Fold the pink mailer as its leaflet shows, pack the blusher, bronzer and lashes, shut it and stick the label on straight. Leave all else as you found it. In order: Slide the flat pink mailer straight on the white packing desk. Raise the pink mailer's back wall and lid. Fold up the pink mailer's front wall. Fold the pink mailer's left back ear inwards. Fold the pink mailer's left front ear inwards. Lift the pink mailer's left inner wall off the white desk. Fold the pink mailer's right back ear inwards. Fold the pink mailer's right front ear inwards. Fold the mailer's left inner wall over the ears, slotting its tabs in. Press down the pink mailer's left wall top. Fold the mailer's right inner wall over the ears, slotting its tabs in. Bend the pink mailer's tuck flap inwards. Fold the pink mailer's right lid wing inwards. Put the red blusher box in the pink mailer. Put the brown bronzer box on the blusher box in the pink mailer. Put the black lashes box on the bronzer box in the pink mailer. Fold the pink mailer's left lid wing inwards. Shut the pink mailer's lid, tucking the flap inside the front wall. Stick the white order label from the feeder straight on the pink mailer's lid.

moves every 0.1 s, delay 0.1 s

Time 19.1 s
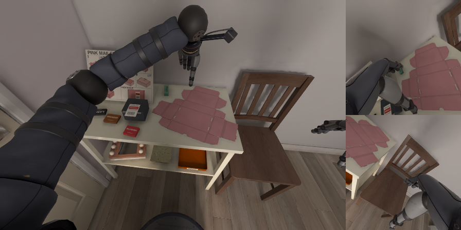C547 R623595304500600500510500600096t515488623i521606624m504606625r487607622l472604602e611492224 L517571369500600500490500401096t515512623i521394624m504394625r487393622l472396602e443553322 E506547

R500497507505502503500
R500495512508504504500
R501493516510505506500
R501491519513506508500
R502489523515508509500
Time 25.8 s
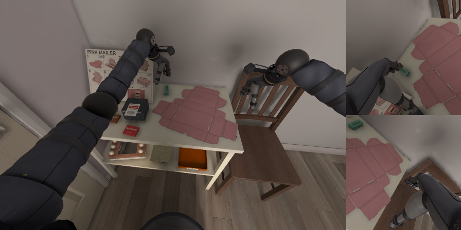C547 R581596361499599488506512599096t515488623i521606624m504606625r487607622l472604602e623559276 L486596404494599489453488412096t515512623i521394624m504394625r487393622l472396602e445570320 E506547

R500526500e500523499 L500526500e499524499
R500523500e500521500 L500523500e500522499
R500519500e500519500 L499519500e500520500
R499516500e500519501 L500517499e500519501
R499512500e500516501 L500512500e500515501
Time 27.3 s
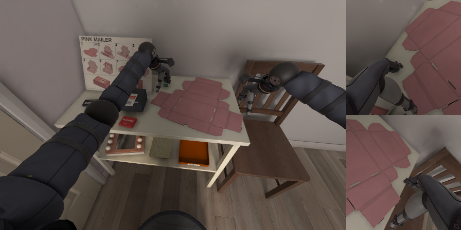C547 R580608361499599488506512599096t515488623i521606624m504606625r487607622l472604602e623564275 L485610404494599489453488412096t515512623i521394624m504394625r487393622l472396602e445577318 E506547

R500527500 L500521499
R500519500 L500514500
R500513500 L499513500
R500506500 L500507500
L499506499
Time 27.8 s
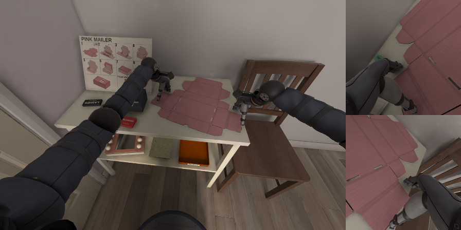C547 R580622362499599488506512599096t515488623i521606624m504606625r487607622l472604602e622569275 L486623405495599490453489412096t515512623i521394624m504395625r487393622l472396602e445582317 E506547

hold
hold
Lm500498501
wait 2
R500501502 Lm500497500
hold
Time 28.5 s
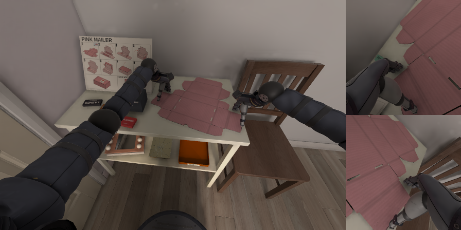C547 R580622362499599488506512599096t515488623i521606624m504606625r487607622l472604602e622569275 L486623405495599491453490412096t515512623i521394624m504395625r487393622l472396602e445583317 E506547

hold
Lm500496500
R499501500 L500505498
R495503499 L501504493
R492505496 L503503487
R495504493 L502503477498497501500m502499500
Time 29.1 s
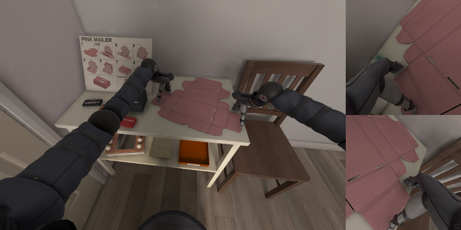C547 R579622362499599488506512599096t515488623i521606624m504606625r487607622l472604602e622570275 L486623404495599491453490412096t515512623i521394624m503392625r487393622l472396602e444584316 E506547

R501504490 L500503469498494501500m502502501
R504503488m501497501e506496492 L498503466498493501500m501504501
R504503488m500496501 L498503466498493500500m501505501
R505503489m500495501 L500503467498494500500m501506501
R505503489 L501503467497494501500m500506501
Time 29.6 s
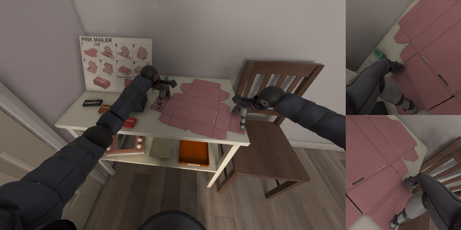C547 R579623357499599489506511599096t515488623i521606624m505609625r487607622l472604602e625569272 L486623389496600491462490408096t515512623i521393624m504389625r487393622l472396602e435597309 E506547

R505503488m500495501 L501503466497493501500i500501500m500506501
R505503488 L502503466498493500500m500506501
R506503489 L503503466498493500500m500506501
R506503489m499496502 L504503466498493501500m500506501
R507503489 L505503466497493501500i500501501
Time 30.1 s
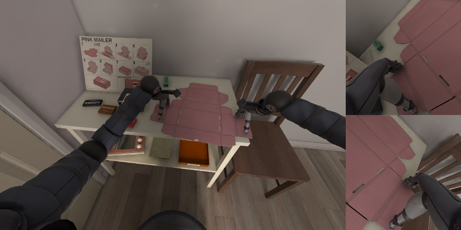C547 R582623352499599489506511599096t515488623i521606624m505607625r487607622l472604602e628568266 L487623373498600491473490404096t515512623i521395624m504392625r487393622l472396602e431607301 E506547

R507503490 L505503469497494501500m500506502
Rm499495501 L503503480498496501500i501500500
R502504497
Rm498495501
hold
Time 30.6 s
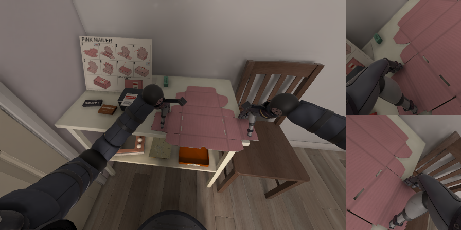C547 R584623348499599489506511599096t515488623i521606624m504607626r487607622l472604602e630568263 L489623359498600490483490402096t515512623i521395624m504394626r487393622l472396602e430611297 E506547

R500500501498502501500 L501501498498500500500
R501484512497506506500 L506490491499501500500i500499499e501496504
R501466524496511512500m500497500 L513478483502503499500i500499500
R500459530495516518500m501502499 L521481473506504498500m500498499
R498462530493520523500m501504499 L527494463508506498500m500496499
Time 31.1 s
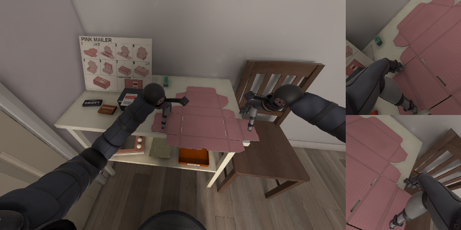C547 R584616353489598486513515598096t515488623i521606624m503602626r487607622l472604602e628566266 L492618355498600492481492402096t515512623i522394624m504398627r487393622l472396602e431610297 E506547

R498466530493522525500 L530501459508507498500m500496499
R498470530494522525500 L531502458509506498500
R501478529494522525500 L530504458510505497500
R504486527493522525500e490499513 L530506458511504497500
R506493526493522525500 L529510459512502496500
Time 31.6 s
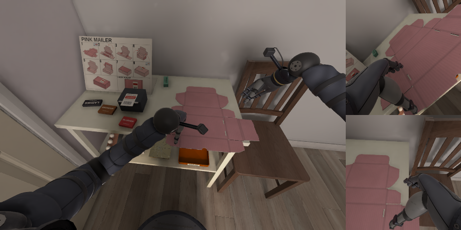C547 R581598370441580489538540584096t515488623i521606624m504606625r487607622l472604602e621565277 L508618334503600509470510405096t515512623i522394624m504394625r487393622l472396602e435618290 E506547

R509498525494523524500 L528514459514501495500
R509503524494523524500 L527515458514501495500
R509506522494522525500 L525515461514500495500e506512479
R508510520494522525500 L518518473511500496500
R506515518493523525500 L510521485507500497500
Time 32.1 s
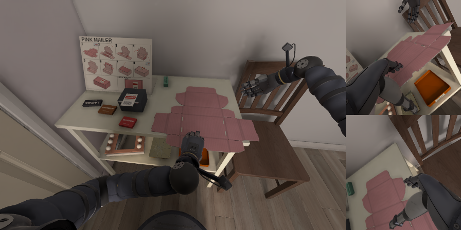C547 R584596384411543513542570558096t515488623i521606624m504606625r487607622l472604602e616569282 L524624312511593534470536412096t515512623i522394624m504394625r487393622l472396602e439626278 E506547

R504520514493523525500 L503519493504500499500
R502524511494522525500 L500515498
R502527509494522525500 L499512500
R501527507494521523500 L499510501500500500500
R500517504496513514500 L499507501
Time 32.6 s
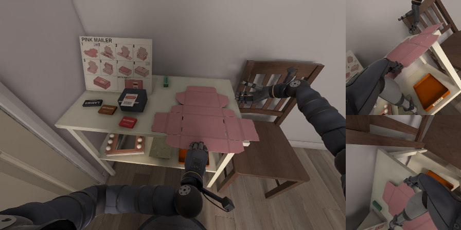C547 R587605393413503550522592533096t515488623i521606624m504606625r487607622l472604602e614581280 L527633308514590542471544415096t515512623i522394624m504392625r487393622l472396602e437628273 E506547

hold
Lm500503501
R500500500
R500500501500500500500 Lm499504501
R498500502 Lm499505501
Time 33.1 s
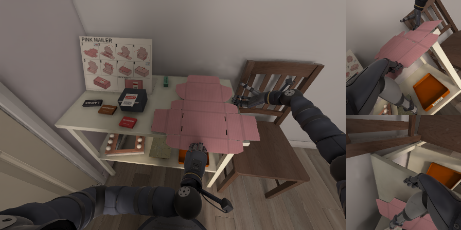C547 R587609395420494559513595528096t515488623i521606624m504606625r487607622l472604602e613585279 L527634308514589542471545415096t515512623i522394624m504391625r487393622l472396602e436629272 E506547

R489500507501499501500
R480500513 L500501501499500500500m500505501
R477499515502499502500 Lm500506501
R481499513502499503500 L500500501
R489499507 L501493501502500499500m500506501
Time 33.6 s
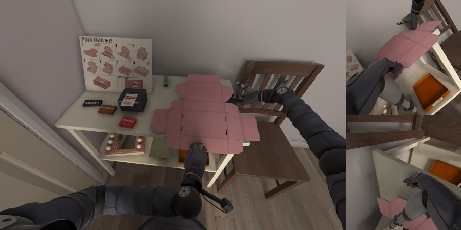C547 R580609399419491558511595530096t515488623i521606624m504606625r487607622l472604602e609586283 L527634308514589542471545415096t515512623i522394624m504392625r487393622l472396602e436628272 E506547

R497500502501500501500 L502486504505499498500e504498507
R500500500e502498500 L504490518509499497500e499495512
L506499534513500496500m500499500e493492513
L505506541515500495500m500497499e490492512
L504509539515500495500m500496499e491493510
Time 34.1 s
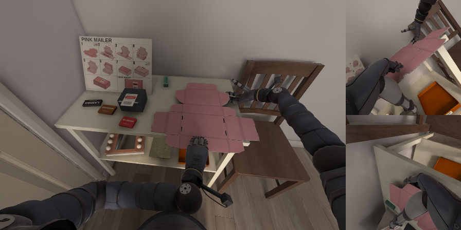C547 R577609401419488558509595531096t515488623i521606624m504607625r487607622l472604602e607585285 L528630314517584552474555420096t515512623i522394624m504398626r487393622l472396602e435626276 E506547

Rm501500500 L502513524511500496500e494497504
L501516509506500498500m500499500e496501499
L500517501e498502496
R499499498501499501500 L499516500
R495496493507495510500 L499513500499500500500i499503501
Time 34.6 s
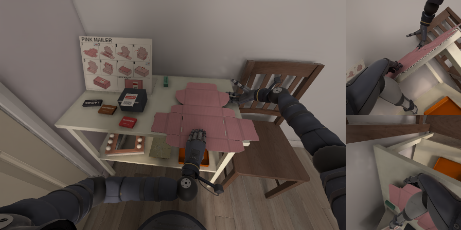C547 R577609401419489558509595531096t515488623i521606624m504607625r487607622l472605602e607585285 L530636328522570568478571434096t515512623i521392623m504391624r487393621l472396602e433625278 E506547

R491492487515491518500m499499500 Li499505502m501506502
R491487481521485513500 L500509501i500507503m501508503r500504501
R494481478524482504500 Li500509503m501510503
R494479474525480497500 Li500510504m501511503r500505502
R492482470526479493500i499498501 Li500511504m501512503r501506502
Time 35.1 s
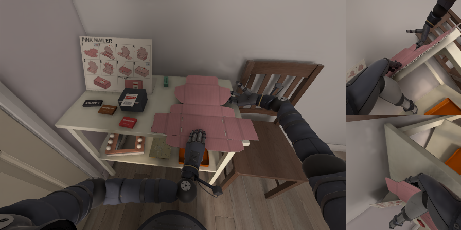C547 R574602392414461532484581556096t515488623i521607624m504607625r487607622l472605602e603593284 L530637328523568570479573435096t515512623i521389622m503387624r487390620l472396602e433626278 E506547

R491484467526480490500 Li500512504m501513503r501507502
R490488465525482487500 Li500512504m501514503
R490495463524486486500m500498501 Li500513504m501515503r500507502
R490501461523489486500m500497501e520509473 Li500513504
R492506462523491486500 Li500513504m501515503
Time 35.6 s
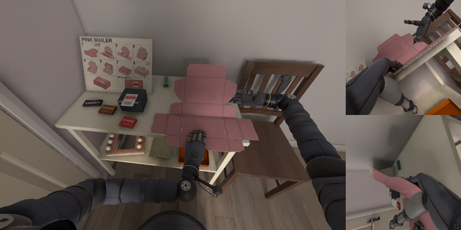C547 R569595371404477484474552582096t515488623i521606624m504608625r488608621l472605602e606594280 L530637328523568570479574436096t515512623i521391623m504390624r487392621l472396602e433626278 E506547

R493511466524489486500r499498501 Li500513504m501515503
R497518474528479486500m499497500r499497501 Li500514504m501516503r501506502
R500523481530469485500i500501500
R501519489527467480500m499497500
R501514493524470474500r500498501 Li500514504m501516502
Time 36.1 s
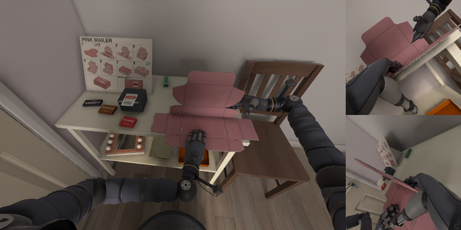C547 R566602355411514457459519589096t515488623i521605624m504607625r488608621l472605602e608594278 L530637329523567570479574436096t515512623i521393624m504392625r488394622l472396602e433626278 E506547

R500510496525471473500m499497501r500499500 Lr500504501
R499510500527469475500m499497501r500501500 Lm501516502
R497508503527469477500 Li499514504
R495506504527469478500e497483510 Lm501517502
R492503504527468478500i501500500m500501500
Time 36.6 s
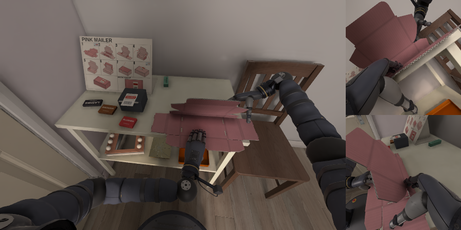C547 R568610351464572441420509559096t515488623i521606624m504605626r487606622l472605602e603582291 L530636329523567570479574436096t515512623i521393624m504392625r488394622l472396602e433625278 E506547

R489501504527467478500m500502500 Lr500503501
R486500504526469479500
R486500503522473482500i501502499
R491507499513484489500i501504499 Lr500502500
R497515497i502506498 Lm501517501
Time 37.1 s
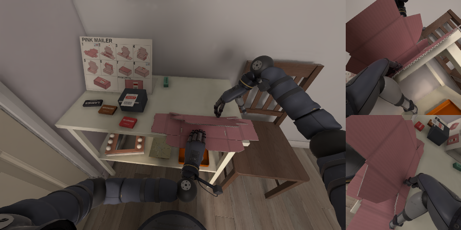C547 R565611355528595488405530510096t515488623i519602625m503606626r487607622l472605602e603577292 L530637329523567570479574436096t515512623i521394624m504393625r487394622l472396602e433626278 E506547

R500521496499499499500i504508497
R501523495i505508497 Li500514504
R501520495i506508498 Lr501501500
R501517496
Ri509507498m501500500
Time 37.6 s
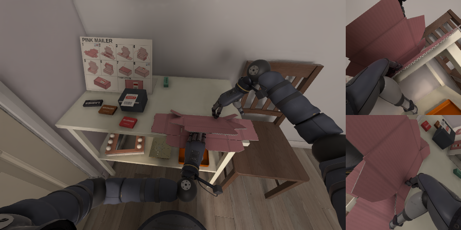C547 R564614355529596495405529509096t515488623i515604624m503606626r487607622l472605602e605579290 L531637329523567570479574436096t515512623i521394624m504393625r488394622l472396602e433626278 E506547

Ri511504499
R501513496i512502500 Lr500500501
R501503499i513501501
R502494501494500497500i514500501
R506494501487510505500i513498502 L499513500
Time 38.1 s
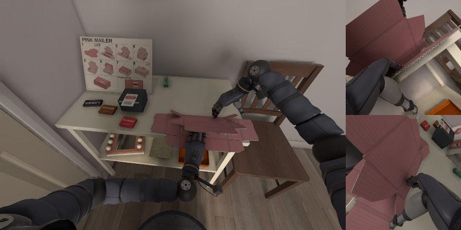C547 R564614355529596495405530509096t515488623i516610622m503607626r487607622l472605602e605579290 L530636329524567570480574436096t515512623i521395624m504394625r488394622l472396602e433626278 E506547

R512500499479521514500i510496502 Lr499500500
R514504497473528520500 Lm501517502
R513503497471531522500i504495502 Lr499500499
R511501497471532521500i499496502 Li499513503
R508498498472531521500i497497502
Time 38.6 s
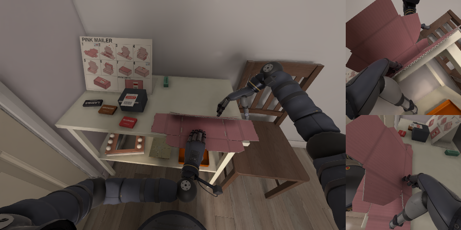C547 R567612353499591458407515534096t515488623i530608623m504607626r487607622l472605602e602580292 L530636329524567570479574436096t515512623i521395624m504394625r487394622l472396602e433625278 E506547

R505496499472531522500i496498501e508513487 Lm501516502
R503493500472530523500i496498501 Li499512503
R501491503474528525500i496499501 Li499511503
R499490507476528526500
R499486512473532522500i497500500
